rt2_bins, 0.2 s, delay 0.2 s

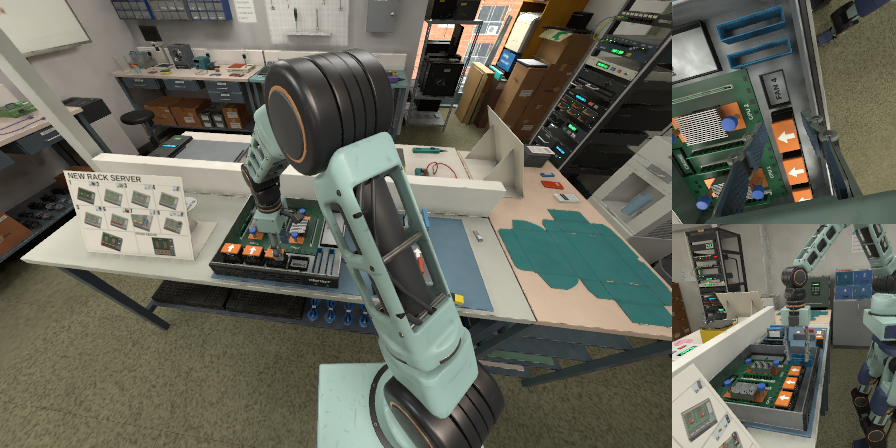R 442 301 118, 1 0 -100, -99 13 -1, 54. Base. Head -1 47. Camera 0 134 697, 68 -1 -73, -2 -100 0

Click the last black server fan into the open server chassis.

0 117 91 129 128 129 134 155 128 128 128 128 128
